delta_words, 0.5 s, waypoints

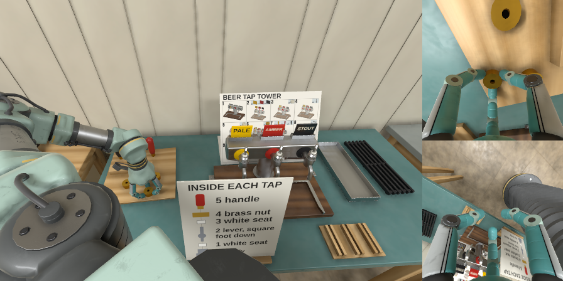R 447 299 -3, 0 100 0, -99 0 -12, 35, tips 0 -25 147, 22 13 147, -22 13 146. L -236 644 433, 0 100 0, -30 0 95, 30, tips 0 22 146, 19 -12 146, -20 -12 146. Base. Head 45 42. Camera 669, 0 67 74, 100 0 0

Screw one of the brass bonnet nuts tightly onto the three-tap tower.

R right 0t500500500i500500500m500500500 L right 26 up 74 away 2 ccw 7 close 15t500493497i491507496m509505496 B500500500
